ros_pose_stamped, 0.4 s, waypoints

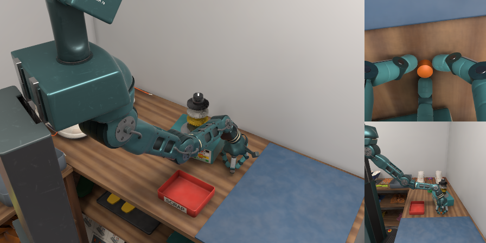R 626 109 797, 0 0 -100, -95 32 0, 23, tips 0 -20 152, 16 9 152, -18 10 153. Base. Camera -193 -639 1839, 48 64 -60, 80 -60 0
pose: {position: {x: 0.6265, y: 0.1090, z: 0.7966}, orientation: {x: 0.583, y: -0.813, z: -0.002, w: 0.001}}
gripper: {position: 0.0232}
thumb: {thumb_x: 0.0000, thumb_y: -0.0198, thumb_z: 0.1516}
index: {index_x: 0.0163, index_y: 0.0094, index_z: 0.1519}
middle: {middle_x: -0.0181, middle_y: 0.0105, middle_z: 0.1526}
base: {forward: 0.0000, left: 0.0000, turn_left: 0.000}

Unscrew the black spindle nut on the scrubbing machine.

pose: {position: {x: 0.6264, y: 0.1095, z: 0.8153}, orientation: {x: 0.577, y: -0.816, z: -0.002, w: 0.001}}
gripper: {position: 0.0441}
thumb: {thumb_x: 0.0000, thumb_y: -0.0318, thumb_z: 0.1522}
index: {index_x: 0.0276, index_y: 0.0163, index_z: 0.1525}
middle: {middle_x: -0.0277, middle_y: 0.0157, middle_z: 0.1525}
